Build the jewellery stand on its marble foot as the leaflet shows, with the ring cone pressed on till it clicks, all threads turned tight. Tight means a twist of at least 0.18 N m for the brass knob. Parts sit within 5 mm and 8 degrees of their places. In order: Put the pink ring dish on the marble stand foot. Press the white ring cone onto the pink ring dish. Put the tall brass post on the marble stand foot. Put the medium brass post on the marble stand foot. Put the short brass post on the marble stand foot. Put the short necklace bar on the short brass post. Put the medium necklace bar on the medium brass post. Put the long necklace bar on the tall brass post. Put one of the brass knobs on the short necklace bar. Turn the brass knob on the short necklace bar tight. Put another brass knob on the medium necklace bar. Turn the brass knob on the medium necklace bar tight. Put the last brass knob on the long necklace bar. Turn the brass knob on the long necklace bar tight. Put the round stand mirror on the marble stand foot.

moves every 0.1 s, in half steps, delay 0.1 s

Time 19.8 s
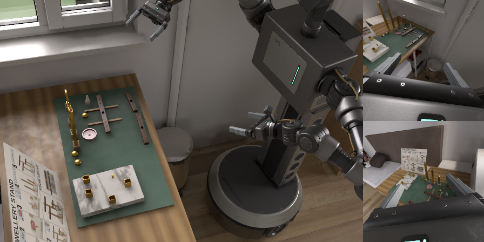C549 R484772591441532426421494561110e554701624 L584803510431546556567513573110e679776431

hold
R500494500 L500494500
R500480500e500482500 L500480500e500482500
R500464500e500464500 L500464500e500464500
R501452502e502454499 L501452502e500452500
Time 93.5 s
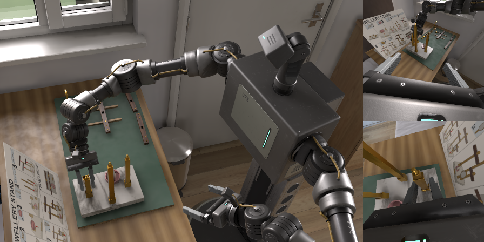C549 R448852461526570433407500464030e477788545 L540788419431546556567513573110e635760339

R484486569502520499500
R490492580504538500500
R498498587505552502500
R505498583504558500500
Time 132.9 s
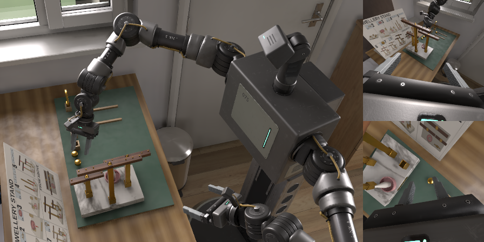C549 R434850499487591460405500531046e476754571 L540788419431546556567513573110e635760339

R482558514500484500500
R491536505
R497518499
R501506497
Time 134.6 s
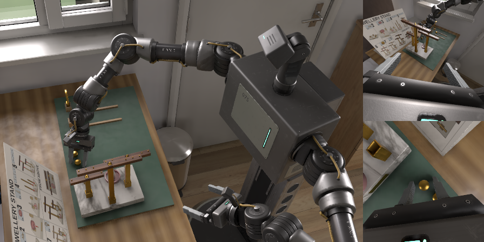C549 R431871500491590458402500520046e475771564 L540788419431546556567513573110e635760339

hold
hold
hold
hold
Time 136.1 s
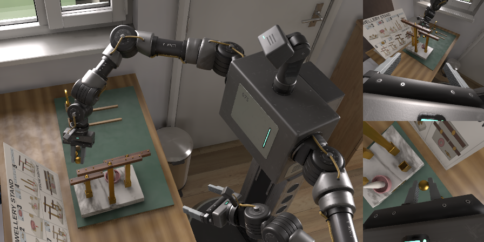C549 R434854490495591458401500510025e474761562 L540788419431546556567513573110e635760339

R528424436500476500500
R530426432500472500500
R533430429500470500500
R535434428499468498500
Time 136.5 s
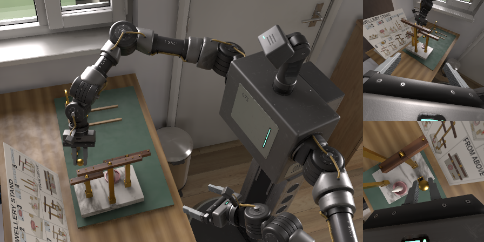C549 R440838477503591458400499492025e473751554 L540788419431546556567513573110e635760339

R535438428499468498500
R533444433500468500500
R525472453500474500500
R517498471500482500500
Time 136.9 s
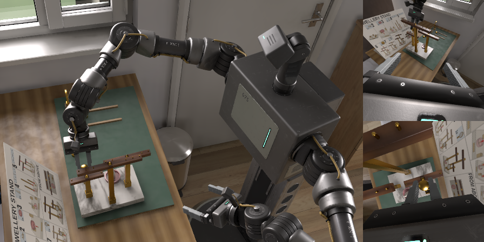C549 R447826462513590459405499469025e474743542 L540788419431546556567513573110e635760339

R507514487
R501512497
R498508501
R500502500500500500500
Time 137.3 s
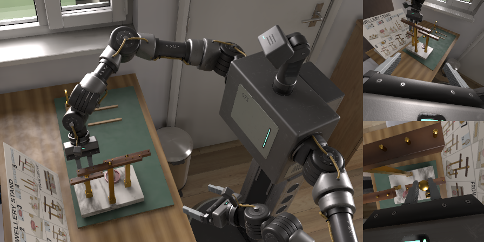C549 R448828460515590460407500464025e475743537 L540788419431546556567513573110e635760339

hold
hold
hold
hold
R499502503
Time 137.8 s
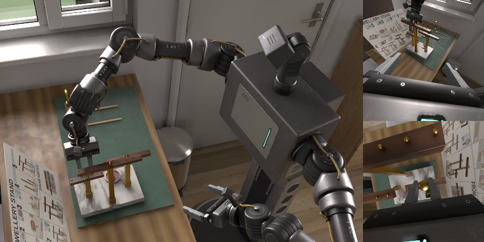C549 R449828460515590460407500464025e475744537 L540788419431546556567513573110e635760339

R500506500
R500506500
R500506500
R501510502
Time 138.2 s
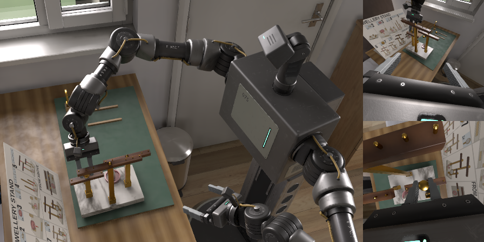C549 R448829460515590460407500464025e475744537 L540788419431546556567513573110e635760339

R501512502
R501510502
hold
hold
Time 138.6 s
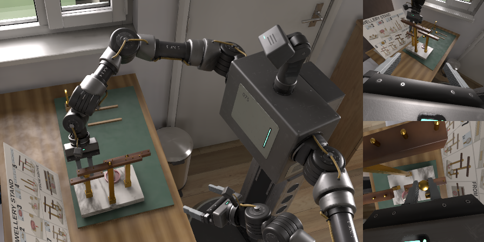C549 R449830460515590460407499464025e474745537 L540788419431546556567513573110e635760339

R500498500
R500488500e504482498
R500486500e504482498
Re502492499
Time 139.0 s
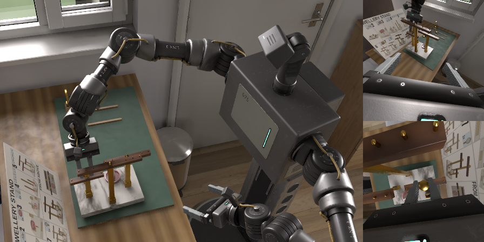C549 R448829460515590460407500464025e475744537 L540788419431546556567513573110e635761339

hold
hold
hold
hold
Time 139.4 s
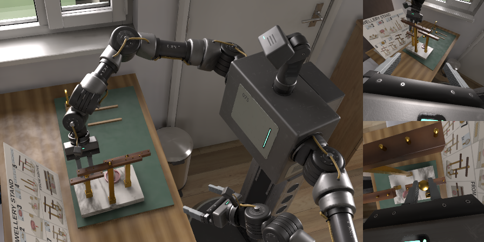C549 R449828460515590460407500464025e475743537 L540788419431546556567513573110e635761339

hold
R500502500
R498506501
R498508501
